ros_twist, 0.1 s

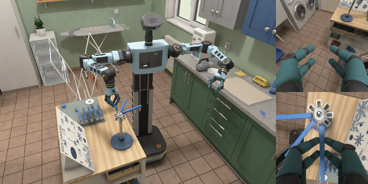R 424 -371 311, 11 3 -99, 29 -96 1, 5, tips 19 -11 130, 19 11 130, -19 11 130, -19 -11 130. L 478 369 330, 38 -67 -65, -87 -49 0, 34, tips 18 25 131, 19 -25 131, -19 -25 131, -19 25 131. Base. Camera 1506 -495 1155, -79 22 -57, 27 96 -1

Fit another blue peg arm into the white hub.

right_twist: {linear: {x: 0.000, y: 0.000, z: 0.000}, angular: {x: 0.00, y: 0.00, z: 0.00}}
right_gripper: {position: 0.000}
right_thumb: {thumb_x: 0.000, thumb_y: 0.000, thumb_z: 0.000}
right_index: {index_x: 0.000, index_y: 0.000, index_z: 0.000}
right_middle: {middle_x: 0.000, middle_y: 0.000, middle_z: 0.000}
right_ring: {ring_x: 0.000, ring_y: 0.000, ring_z: 0.000}
left_twist: {linear: {x: 0.000, y: 0.000, z: 0.000}, angular: {x: 0.00, y: 0.00, z: 0.00}}
left_gripper: {position: 0.034}
left_thumb: {thumb_x: 0.000, thumb_y: 0.000, thumb_z: 0.000}
left_index: {index_x: 0.000, index_y: 0.000, index_z: 0.000}
left_middle: {middle_x: 0.000, middle_y: 0.000, middle_z: 0.000}
left_ring: {ring_x: 0.000, ring_y: 0.000, ring_z: 0.000}
cmd_vel: {linear: {x: 0.000, y: 0.000}, angular: {z: 0.00}}
